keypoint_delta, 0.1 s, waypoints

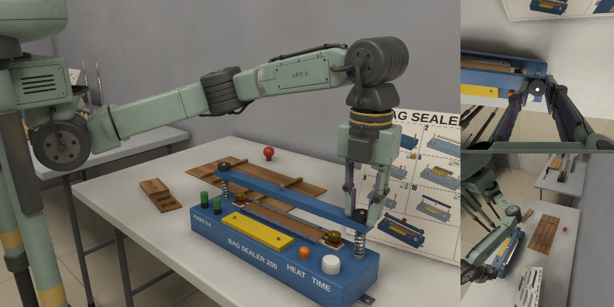R 214 308 562, 0 100 0, 77 0 -63, 29. Base. Camera 462, -1 33 94, 100 4 0

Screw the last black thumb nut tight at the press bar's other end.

R500500500515499502484499497 B500500500
